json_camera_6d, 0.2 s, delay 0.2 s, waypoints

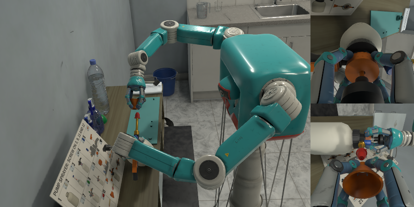R -85 12 1262, -4 97 -24, -77 -18 -61, 20, tips 0 -15 123, 16 0 123, 0 18 123, -18 0 123. L -81 184 1199, 10 21 97, -71 -67 22, 44, tips 0 28 122, 29 0 122, 0 -29 122, -29 0 122. Base. Camera 981, -8 -84 -53
{"right": {"position": [-0.085, 0.012, 1.262], "rotation": [0.633, -0.162, -0.757, -0.773, -0.178, -0.609], "gripper": 0.020, "thumb": [0.000, -0.015, 0.123], "index": [0.016, 0.000, 0.123], "middle": [0.000, 0.018, 0.123], "ring": [-0.018, 0.000, 0.123]}, "left": {"position": [-0.081, 0.184, 1.199], "rotation": [-0.700, 0.709, -0.087, -0.708, -0.672, 0.216], "gripper": 0.044, "thumb": [0.000, 0.028, 0.122], "index": [0.029, 0.000, 0.122], "middle": [0.000, -0.029, 0.122], "ring": [-0.029, 0.000, 0.122]}, "base": [0.000, 0.000, 0.000]}

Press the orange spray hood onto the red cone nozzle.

{"right": {"position": [-0.073, 0.025, 1.261], "rotation": [0.635, -0.166, -0.755, -0.771, -0.196, -0.606], "gripper": 0.006, "thumb": [0.000, 0.007, 0.109], "index": [-0.013, 0.001, 0.103], "middle": [-0.001, -0.014, 0.102], "ring": [0.012, 0.001, 0.103]}, "left": {"position": [-0.081, 0.182, 1.197], "rotation": [-0.703, 0.706, -0.086, -0.705, -0.677, 0.212], "gripper": 0.030, "thumb": [0.000, -0.002, 0.104], "index": [-0.014, -0.001, 0.092], "middle": [0.005, 0.012, 0.097], "ring": [0.010, -0.001, 0.097]}, "base": [0.000, 0.000, 0.001]}
